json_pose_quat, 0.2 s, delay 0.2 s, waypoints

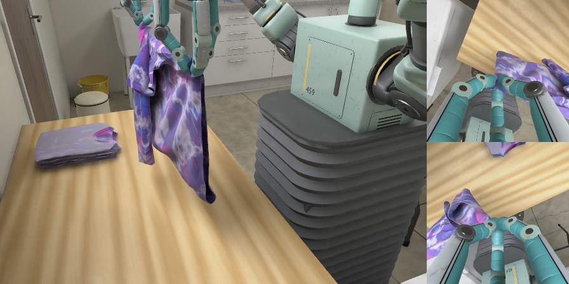R 497 -195 380, 0 0 -100, -86 -51 0, 0, tips 0 -4 147, 5 4 148, -11 6 145. L 497 194 380, 0 0 -100, 87 -50 0, 3, tips 0 8 147, 7 -7 148, -9 -6 147. Base. Camera 637 631 509, -32 -81 -49, -93 36 0
{"right": {"position": [0.497, -0.195, 0.380], "rotation": [0.000, 0.868, -0.496, 0.000], "gripper": 0.000, "thumb": [0.000, -0.004, 0.147], "index": [0.005, 0.004, 0.148], "middle": [-0.011, 0.006, 0.145]}, "left": {"position": [0.497, 0.194, 0.380], "rotation": [0.001, -0.866, -0.500, 0.002], "gripper": 0.003, "thumb": [0.000, 0.008, 0.147], "index": [0.007, -0.007, 0.148], "middle": [-0.009, -0.006, 0.147]}, "base": [0.000, 0.000, 0.000]}

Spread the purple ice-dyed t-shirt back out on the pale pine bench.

{"right": {"rotation": [0.001, 0.865, -0.502, 0.000], "gripper": 0.025, "thumb": [0.000, 0.019, 0.132], "index": [-0.023, -0.014, 0.123], "middle": [0.013, -0.008, 0.128]}, "left": {"position": [0.497, 0.195, 0.380], "rotation": [0.002, -0.864, -0.504, 0.001], "gripper": 0.024, "thumb": [0.000, -0.016, 0.132], "index": [-0.020, 0.011, 0.125], "middle": [0.019, 0.011, 0.125]}, "base": [0.000, 0.001, 0.000]}
